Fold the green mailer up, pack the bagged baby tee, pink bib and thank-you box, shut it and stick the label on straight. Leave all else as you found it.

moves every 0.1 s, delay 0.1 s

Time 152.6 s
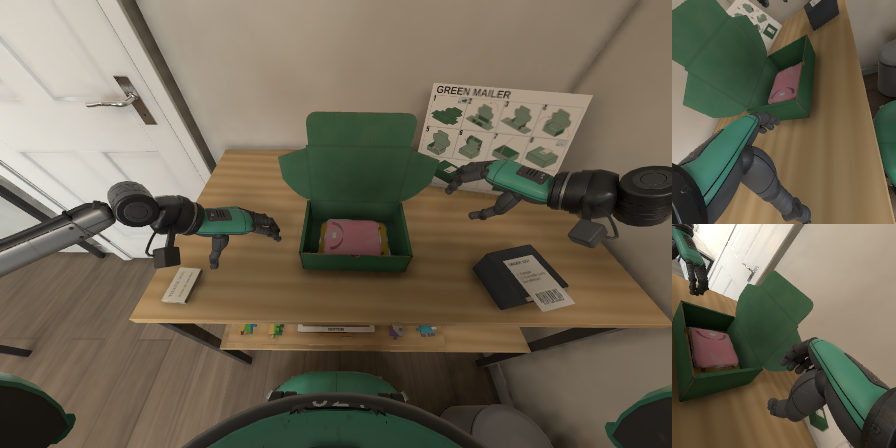C551 R570585336472591531440458568054t515513624i521581626m504581626r488582621l473584610e631523234 L448609319500600499411500454096t516524616i521382617m504382618r487382614l472385594e377548244 E501545

L449506487498522500500
L449505486499522500500
L449505486499522500500
L448506485499522500500
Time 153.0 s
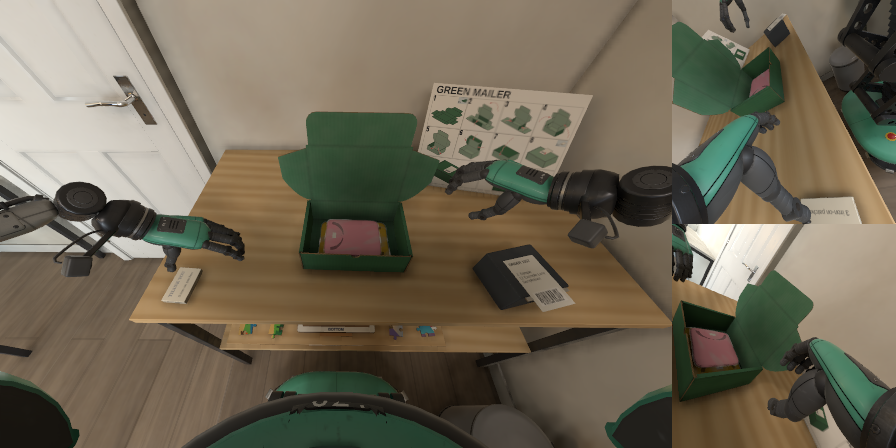C551 R570585336472591531440458568054t515513624i521581626m504581626r488582621l473584610e631523234 L427612313500600499401500485096t516524616i521382617m504382618r487382614l472385594e375535240 E501545

L448506485499522500500
L460505488498517500500
L480503493498508500500
hold
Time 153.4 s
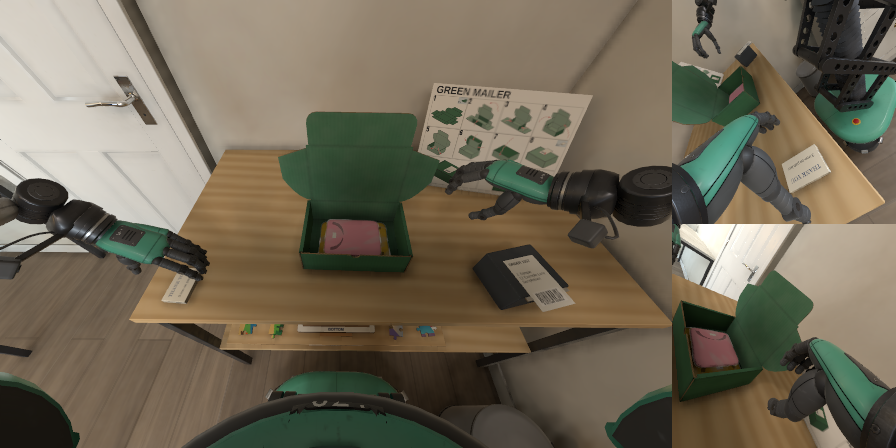C551 R570585336472591531440458568054t515513624i521581626m504581626r488582621l473584610e631523234 L412613308501600498400501509096t516524616i521382617m504382618r487382614l472385594e375533240 E501545

hold
hold
hold
hold
L499501500
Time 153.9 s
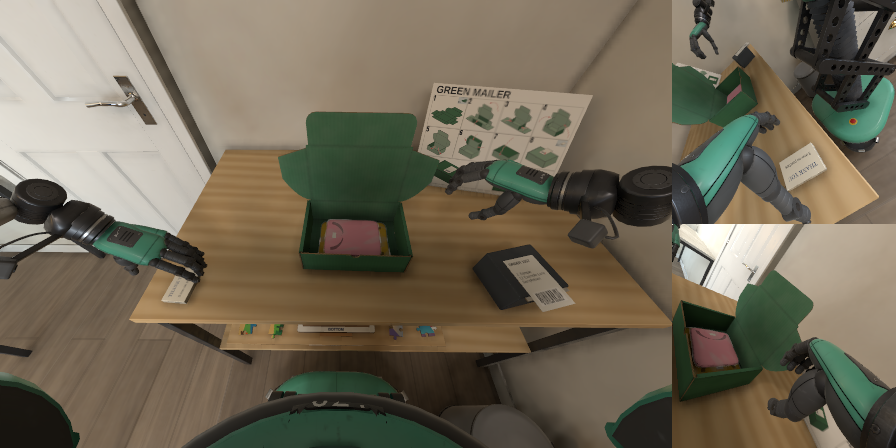C551 R570585336472591531440458568054t515513624i521581626m504581626r488582621l473584610e631523234 L411613308500600497400500509096t516524616i521382617m504382618r487382614l472385594e375534240 E501545

hold
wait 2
Lt500499500i500501501
Lt500497502i500504503m500502501r500501501
Lt502494504i500507505m500506504r500504503l500502502
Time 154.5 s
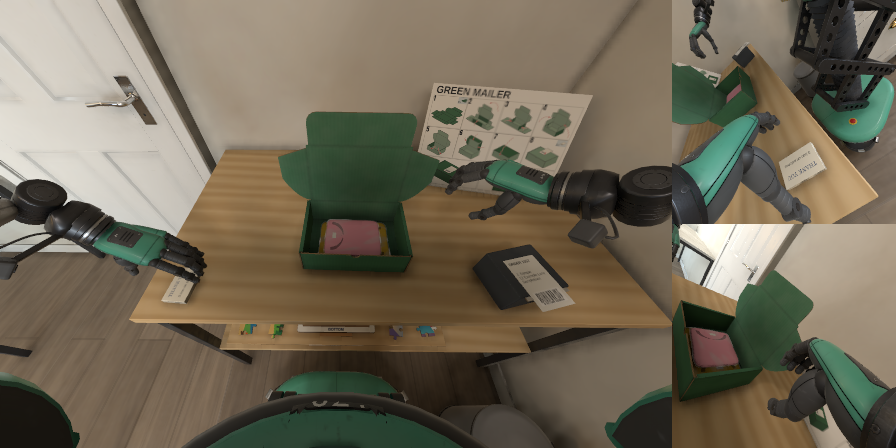C551 R570585336472591531440458568054t515513624i521581626m504581626r488582621l473584610e631523234 L411614308500600497400500509096t515523617i521384618m504382618r487382615l472385594e375534240 E501545

Lt502491506i500511506m500509506r500508505l500505504
Lt501491504m500509505r500508505l500507506
Lt498494502i500505502m500506503r500507504l500508506
Lt498497501
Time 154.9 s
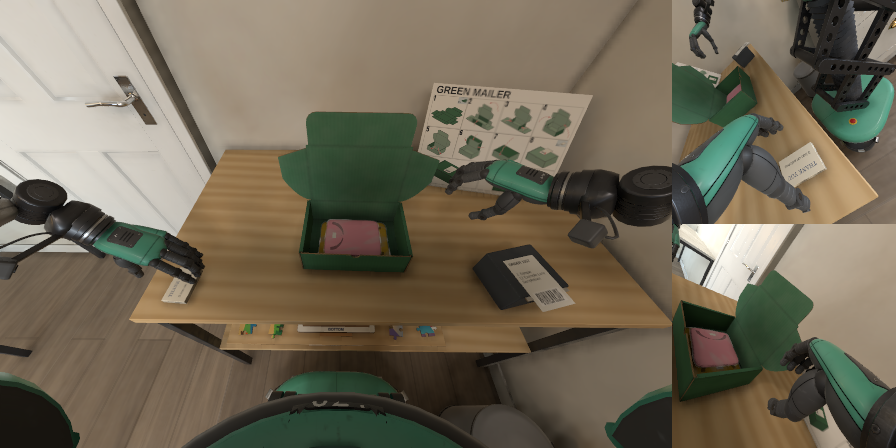C551 R570585336472591531440458568054t515513624i521581626m504581626r488582621l473584610e631523234 L411614308500600497400500509096t517513622i521394624m504393625r487391620l472393601e375534240 E501545

hold
hold
hold
hold
L500517498t500490501i500509501m500505500r500506500l500504502
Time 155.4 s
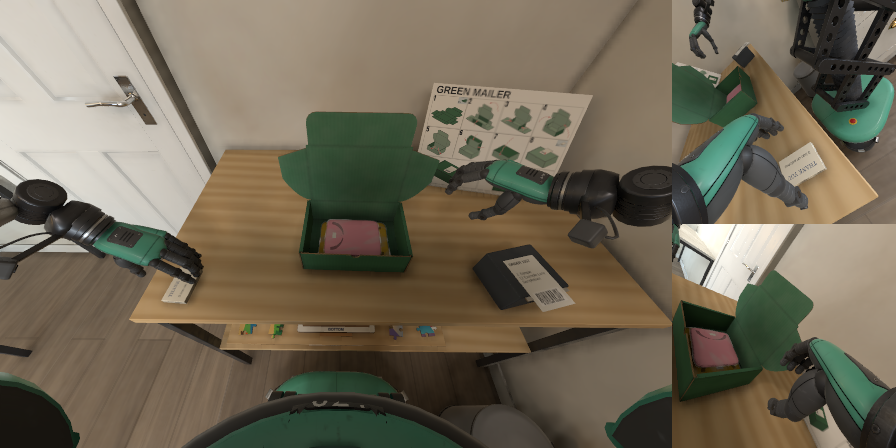C551 R570585336472591531440458568054t515513624i521581626m504581626r488582621l473584610e631523234 L411614308500600497400500509096t515512623i521394624m504393625r488393621l472395602e375534240 E501545

L499535497500499500500m500511500r500511500l501508504
L500537498t500492501i500507501m500512500r500512500l501507504
L500529499t500494500i500506500m500505500r500505500l500505502
L500516499t500498500i500502500r500504500l500501501
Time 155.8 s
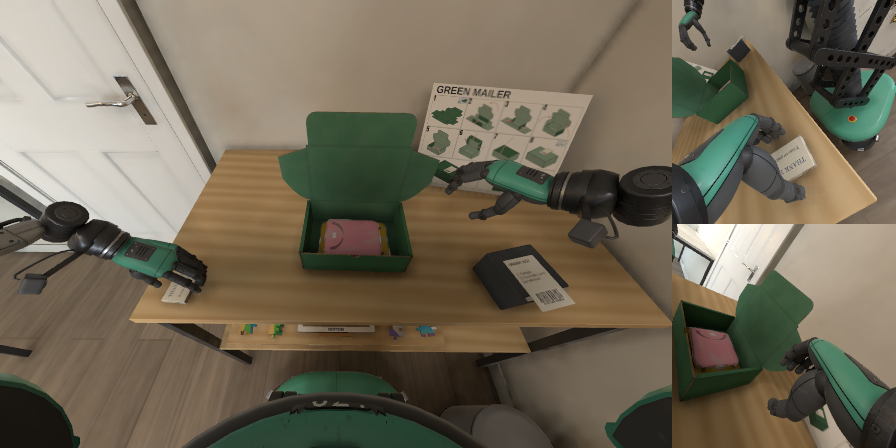C551 R570585336472591531440458568054t515513624i521581626m504581626r488582621l473584610e631523234 L411628307500600497400501508081t515501624i521405626m504405625r488405621l472404607e376543241 E501545

Lt500494500i500502500m500501500r500503500l500502501
Lt500486501i500506501m500505501
Lt500481500i500509501m500506501
Li500508500m500506501r500503500l500503501
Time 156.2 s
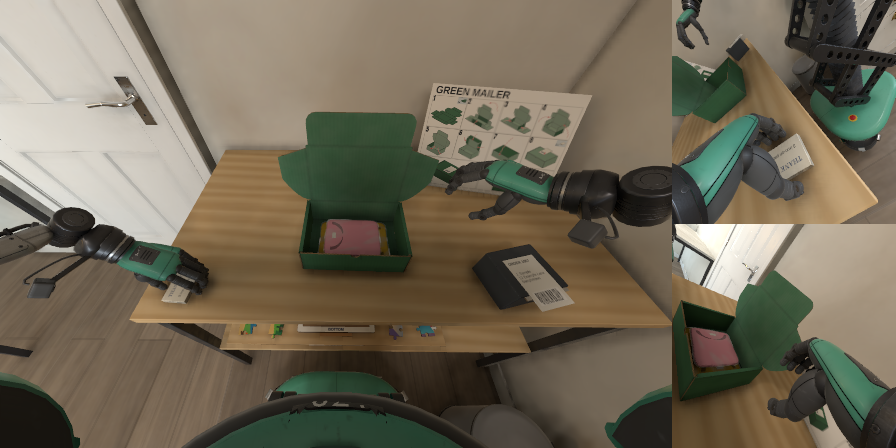C551 R570585336472591531440458568054t515513624i521581626m504581626r488582621l473584610e631523234 L411628308501600498400501508069t515493625i521411626m504406625r488408621l472406607e375544241 E501545

L499500500t501485499i500507500m500507500
L499496500t501487499i500509500m500509500r500509500l500507501
L499495500t501488498i500510499m500511500r500510500l500510501
L500495500t500489498i500512499m500508500r500509500l500509500
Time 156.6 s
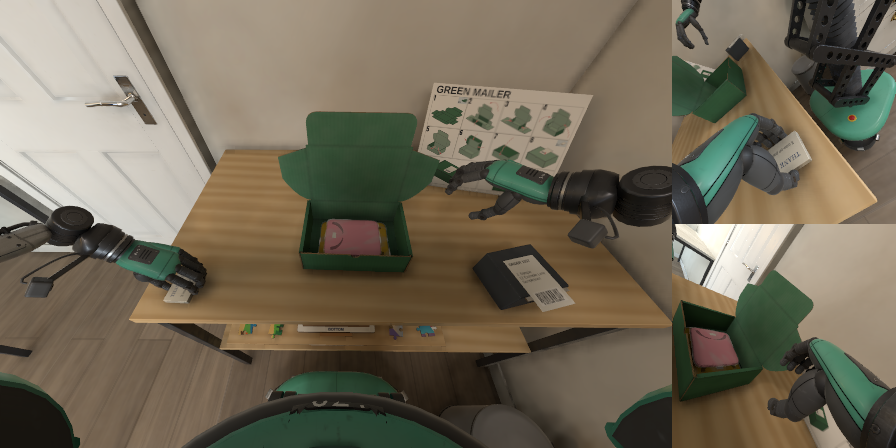C551 R570585336472591531440458568054t515513624i521581626m504581626r488582621l473584610e631523234 L411627307500600497400501508051t516481624i521416626m504416625r488416621l473415609e375542241 E501545

L500491500t500487498i500512499m500507500r500502500l500506500
L500483500t500485497i500511499r500501500l500504500
L500473500r500501500
L500468500t501484497
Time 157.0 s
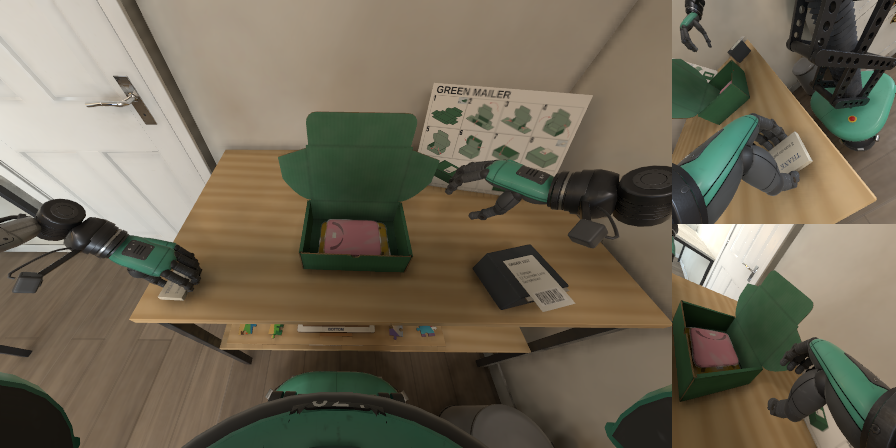C551 R570585336472591531440458568054t515513624i521581626m504581626r488582621l473584610e631523234 L411620307500600497400500508050t515483624i521418626m504418626r488418622l473422609e375537240 E501545

L500478499
L500492499
L500499500
hold
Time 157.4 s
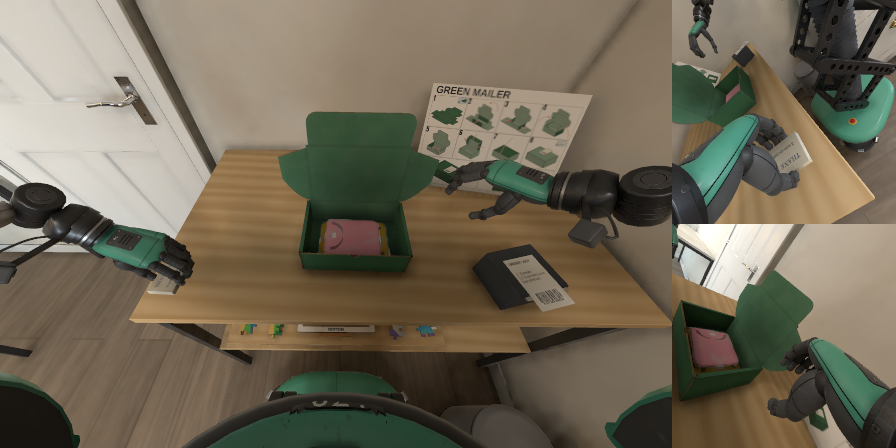C551 R570585336472591531440458568054t515513624i521581626m504581626r488582621l473584610e631523234 L411614307500600497400500508050t515483624i521418626m504418626r488418622l473422609e375532240 E501545

hold
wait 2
L501499500
hold
hold
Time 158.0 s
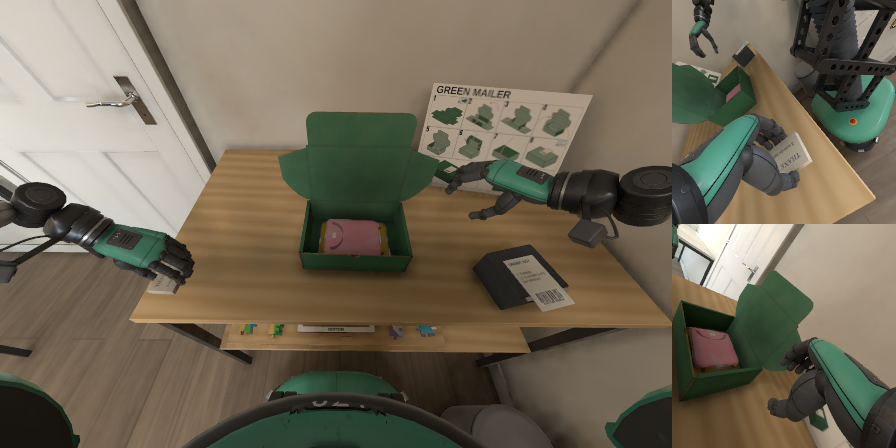C551 R570585336472591531440458568054t515513624i521581626m504581626r488582621l473584610e631523234 L411614307500600497400500508050t515483624i521418626m504418626r488418622l473422609e375532240 E501545

hold
L520495505
L541491511
L550488513501499500500
L550487513e506533514
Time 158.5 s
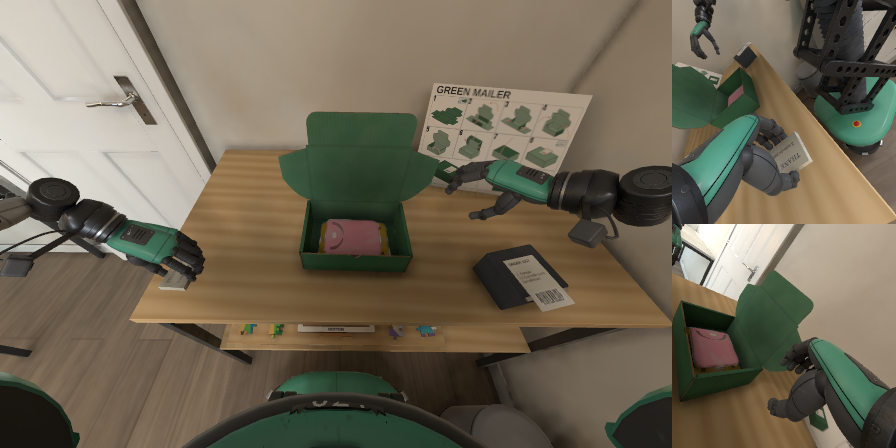C551 R570585336472591531440458568054t515513624i521581626m504581626r488582621l473584610e631523234 L422612310500600497400500508050t515483624i521418626m504418626r488418622l473422609e375542242 E501545

L550487513
L550487513
L549488513501499500500
L549488513
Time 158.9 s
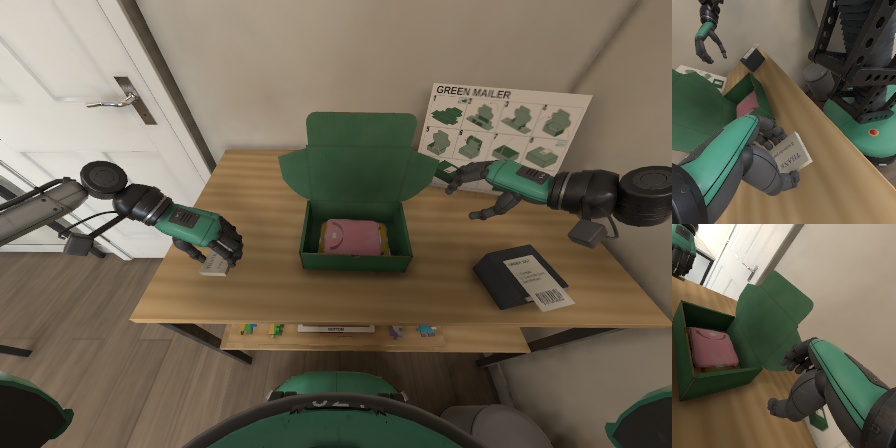C551 R570585336472591531440458568054t515513624i521581626m504581626r488582621l473584610e631523234 L444606316500600498400500507050t515483624i521418626m504418626r488418622l473422609e381557251 E501545

L550490513
L550492513
L550495514501499499500
L550496514
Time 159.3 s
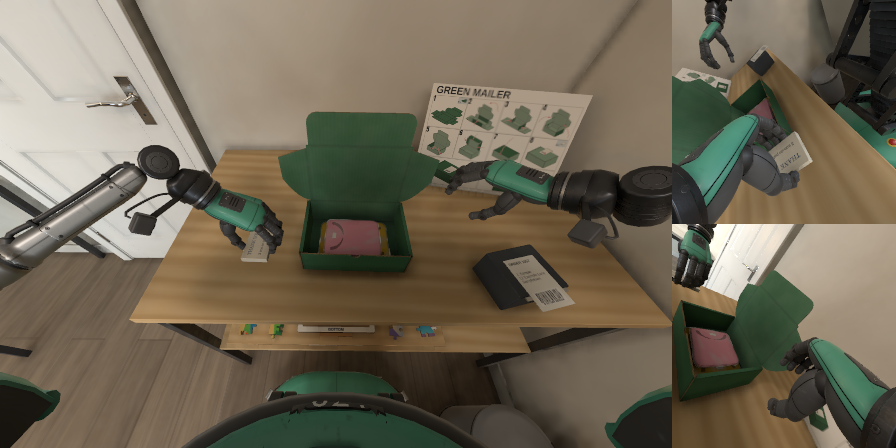C551 R570585336472591531440458568054t515513624i521581626m504581626r488582621l473584610e631523234 L465603322499600499400499506050t515483624i521418626m504418626r488418622l473422609e392569265 E501545

L549498515501499500500
L549499515
L550500515
L550500515501499499500
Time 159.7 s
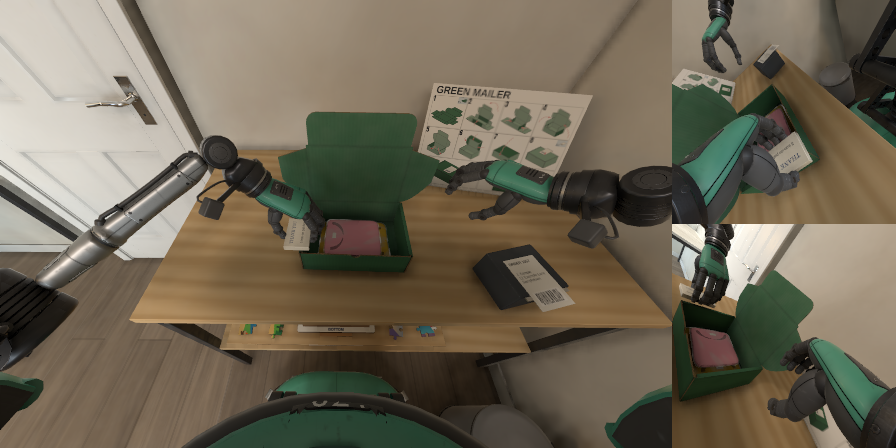C551 R570585336472591531440458568054t515513624i521581626m504581626r488582621l473584610e631523234 L487602329499600499400499505050t515483624i521418626m504418626r488418622l473422609e407574279 E501545

L550500514
L548501514501499499500
L542506514
L534513513
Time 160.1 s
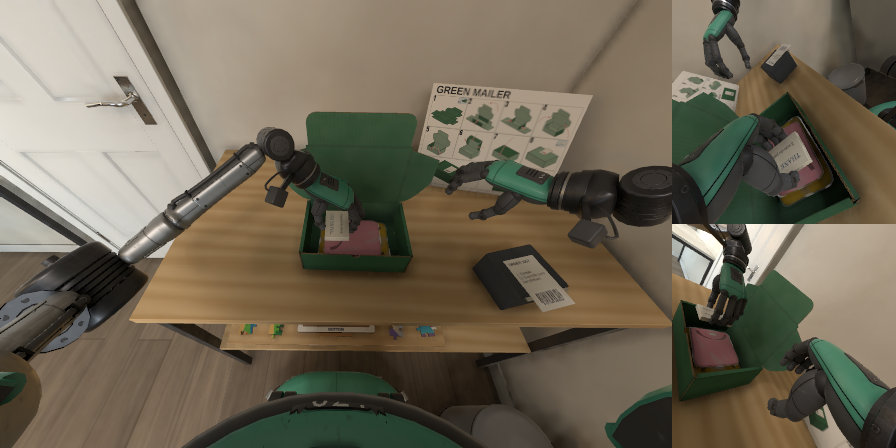C551 R570585336472591531440458568054t515513624i521581626m504581626r488582621l473584610e631523234 L508602335499600499400499504050t515483624i521418626m504418626r488418622l473422609e424575289 E501545

L520525512e517503505
L506534510
L499535505
L498529501
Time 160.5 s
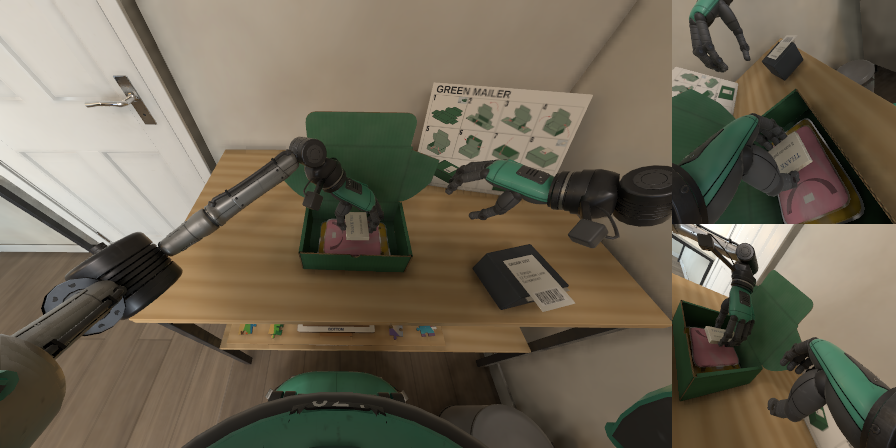C551 R570585336472591531440458568054t515513624i521581626m504581626r488582621l473584610e631523234 L515613339500600499400500504050t515483624i521418626m504418626r488418622l473422609e429577289 E501545

L499517500501499500500
hold
hold
L499501500
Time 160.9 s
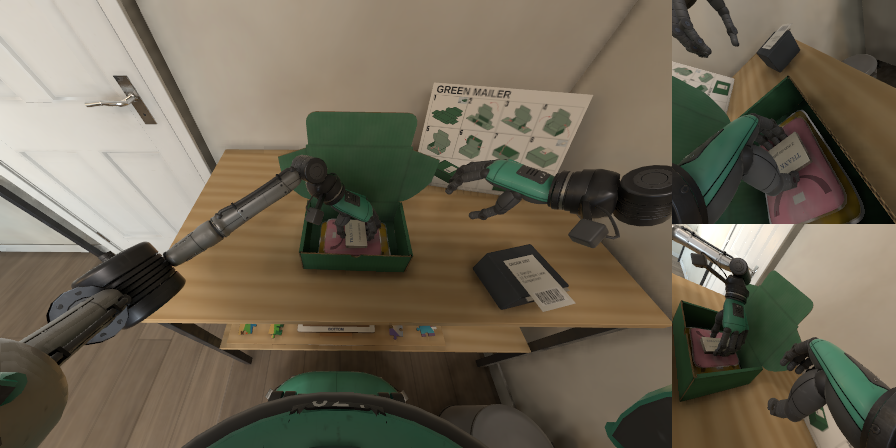C551 R570585336472591531440458568054t515513624i521581626m504581626r488582621l473584610e631523234 L515619340500600500400500503050t515483624i521418626m504418625r488418622l473422609e429579288 E501545

Lt501488498i499508499m500504499
Lt500496500i500503500m500501500r500501500
Lt500501500i500499500m500499500r500499500l500499500
Lt500501500i500499500r500498500l500498500
Lt500501500i500498500m500498500r500497500l500497500
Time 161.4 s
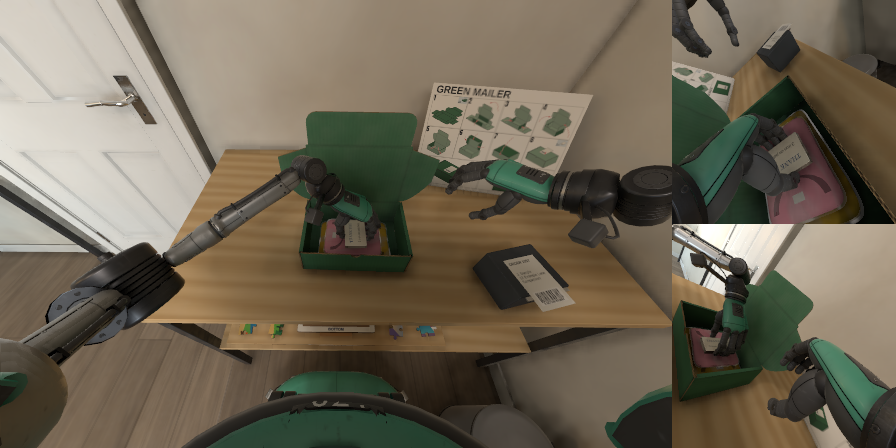C551 R570585336472591531440458568054t515513624i521581626m504581626r488582621l473584610e631523234 L515619340500600500400500503053t515485624i521417626m504417625r488418622l473422609e429579288 E501545

Lt500501500i500497500m500497500r500497500l500497500
Lt500507500i500494500m500493500r500495500l500493500
Lt500509500i500491500m500491500r500495500l500491500
Li500492500m500492500r500497500
Lm500494500
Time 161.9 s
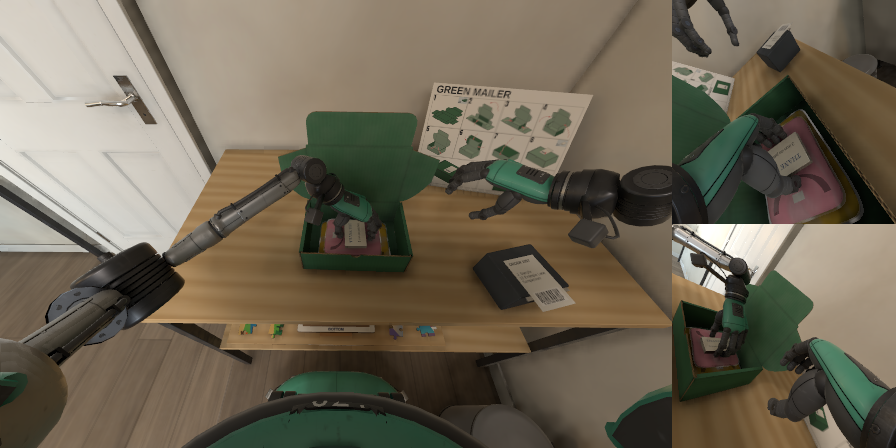C551 R570585336472591531440458568054t515513624i521581626m504581626r488582621l473584610e631523234 L515619340500600500400500503068t515492624i521409626m504410625r487411622l472411609e429579288 E501545

L500498500i500502500l500499500
L500486500i500505500
L500471500m500501500
L496461499502500500500m500505500
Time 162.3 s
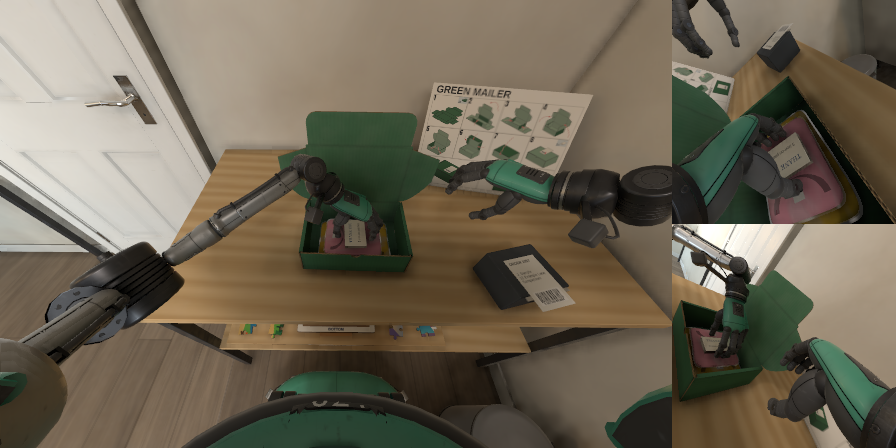C551 R570585336472591531440458568054t515513624i521581626m504581626r488582621l473584610e631523234 L515615339500600500400500503072t515495624i521410626m504406625r487411622l472410609e429577289 E501545

L492460497503501500500m500506500
L493473498
Re501507498 L497491499500500500500
hold
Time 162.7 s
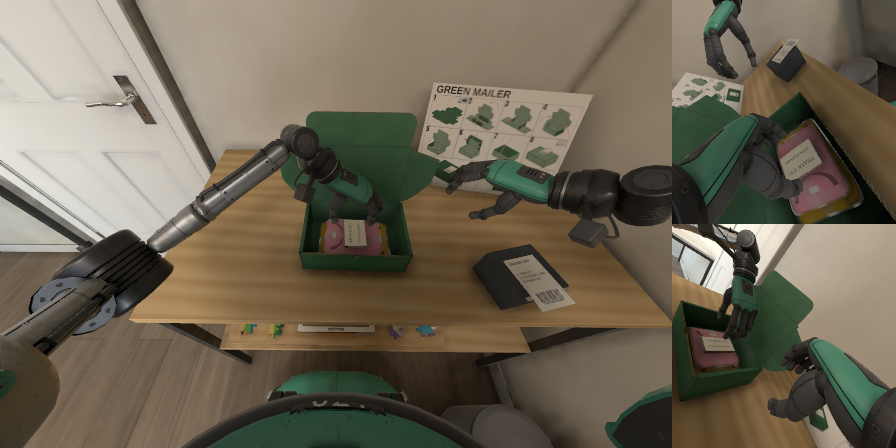C551 R570585336472591531440458568054t515513624i521581626m504581626r488582621l473584610e631524234 L513602339500600503400500504068t515495624i521411626m504411625r487411622l472410609e426574291 E501545

Re501509498
hold
R498499500t500499500i500501500m500501500l500501500e501508498
R493498500499502499500t500493500i500506500m500507500r500506500l500506499 L494498500502500500500
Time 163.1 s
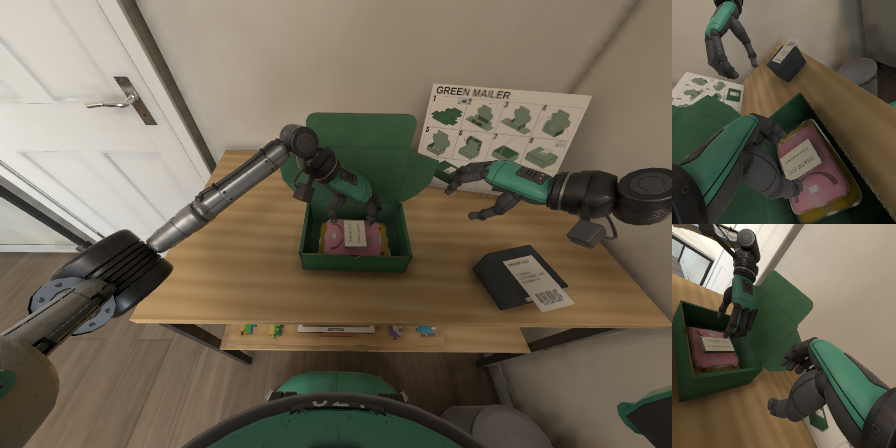C551 R570586336472591531440458568054t515513624i521581626m504581626r488582621l473584610e631528233 L513603339500600503400500503068t515495624i521411626m504412625r487411622l472410609e426574291 E501545

R486494502499504499500t500492500i500508500m500508500r500508500l500505500 L486495500505500500500
R481493502498506499500 L480493500507500500500
R478492502498507499500l500501500 L478494500507500500500
R477491502498507499500l500502499 L477494500508500499500
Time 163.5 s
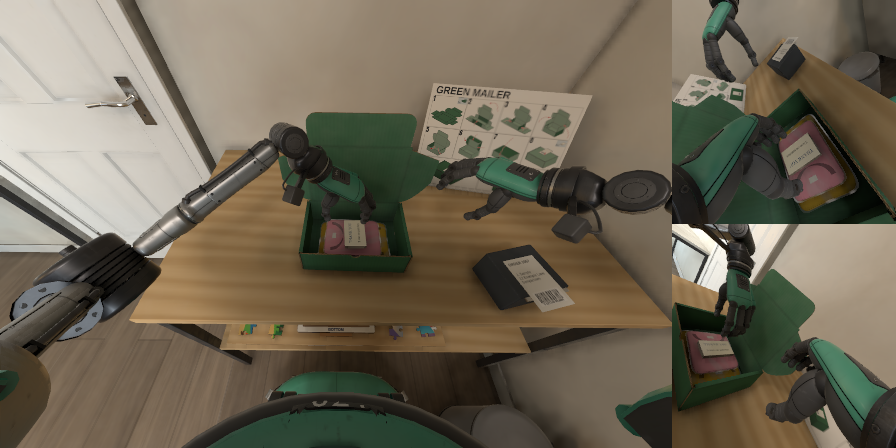C551 R564583337475592531444460573069t515505624i521589626m504589626r488589621l473589609e631529236 L507600339500599511400499503068t515495624i521411626m504412625r487411622l472410609e419574287 E501545

R473489503497509499500 L472492501510500499500
R468486505497512499500 L466491501512500500500
R463484507497514499500 L460490501513500500500
R456482507497515498500 L454490500515500500500
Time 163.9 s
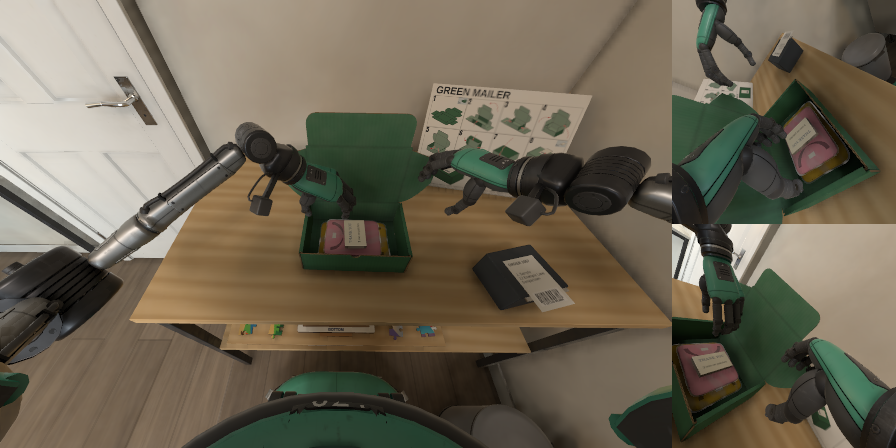C551 R551579338481593530454464582070t515505624i521589626m504589626r488590621l473588609e629548245 L493597340501596527400500503068t515495624i521411626m504412625r487411622l472410609e405572279 E501545

R451481507496516498500 L450489501517500500500
R449480507497516498500 L448489501518501499500
R452481506500515498500 L448488502517501499500
R460483505505514498500 L448489501517500500500
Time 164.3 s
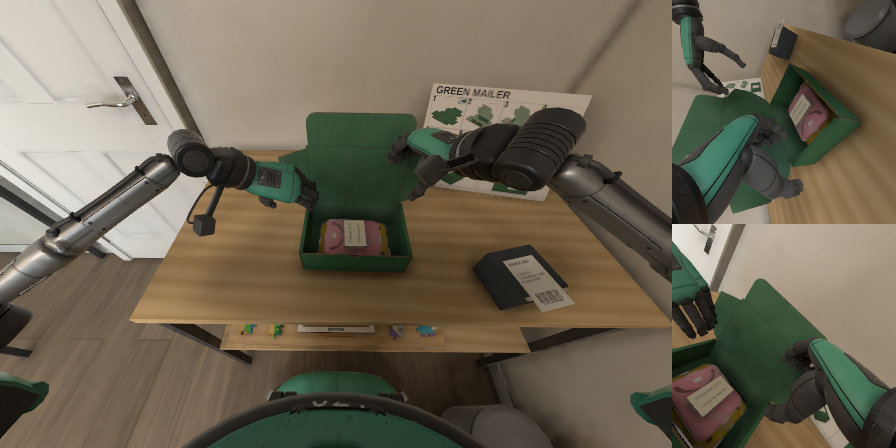C551 R531571342490595530475468591070t515505624i521589626m504589626r488590621l473588609e609569272 L472592342502586551400500504068t515495624i521411626m504412625r487411622l472410609e387565261 E501545

R469485505509512499500 L457490501515500500500
R478488505512510500500 L478494500508500500500
R486490506515508501500
R491492507518506501500 L501500501
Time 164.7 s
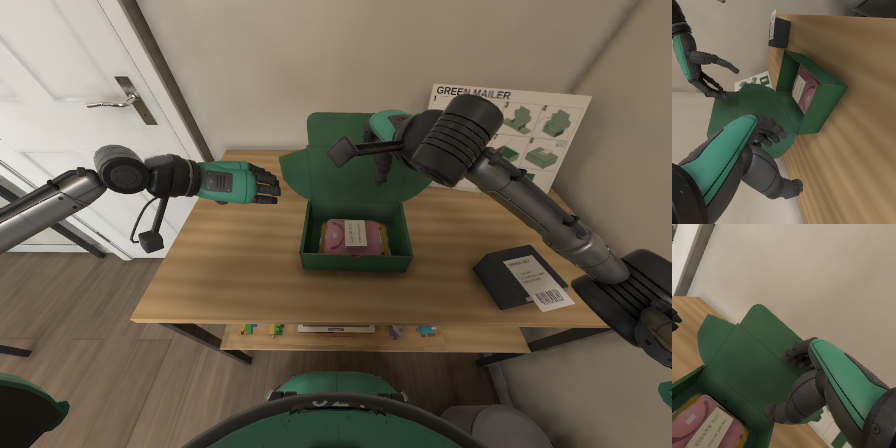C551 R520564345496589545490455589070t515505624i521589626m504589626r488590621l473588610e597572282 L458588343502577564400500504068t515495624i521411626m504412625r487411622l472410609e380556251 E501545

R494493506521506501500
R496492506523506501500
R497490507523505501500
R498490508524505501500e499505497
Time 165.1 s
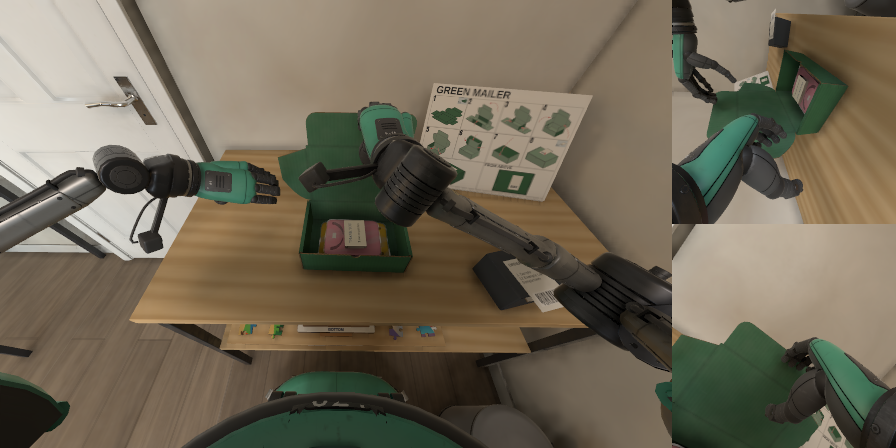C551 R517560348500571570498430571070t515505624i521589626m504589626r488590621l473588610e595575280 L458588343502577564400500503068t515495624i521411626m504412625r487411622l472410609e380556251 E501545

R499492507520505501500e499504499
R499496504511503500500
hold
R500499500
